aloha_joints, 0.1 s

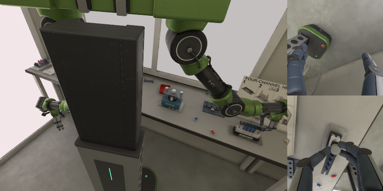R joints 78 38 55 39 -91 94, 276 -801 970, -1 0 -100, -99 -17 1, 15, tips 0 -18 145, 12 14 147, -12 15 146. L joints 80 -1 77 33 -66 122, 195 548 764, -4 -24 -97, 87 47 -15, 126, tips 0 75 145, 12 -74 147, -12 -74 147. Torso joints 744. Base. Camera -453 -177 1663, 77 13 -63, 19 -98 4
[1.396, -0.019, 1.347, 0.579, -1.151, 2.135, 1.00, 0.000, 0.075, 0.145, 0.012, -0.074, 0.147, -0.012, -0.074, 0.147, 1.359, 0.665, 0.959, 0.686, -1.588, 1.638, 0.12, 0.000, -0.018, 0.145, 0.012, 0.014, 0.147, -0.012, 0.015, 0.146, 0.744, 0.000, 0.000, 0.000]

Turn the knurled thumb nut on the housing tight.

[1.396, -0.019, 1.346, 0.579, -1.152, 2.136, 1.00, 0.000, 0.075, 0.145, 0.012, -0.074, 0.147, -0.012, -0.074, 0.147, 1.336, 0.534, 1.182, 0.556, -1.296, 2.181, 0.00, 0.000, -0.001, 0.139, 0.012, 0.002, 0.142, -0.012, 0.004, 0.142, 0.744, 0.000, 0.000, 0.000]
